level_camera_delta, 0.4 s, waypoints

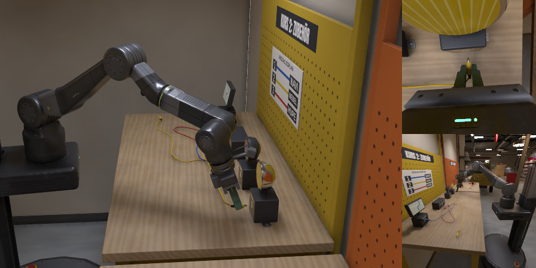R 111 696 1221, 34 94 3, 9 0 -100, 12. Base. Camera 744, 0 37 93, 100 -1 0

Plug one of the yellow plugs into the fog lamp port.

R500501502500500500488 B500500500
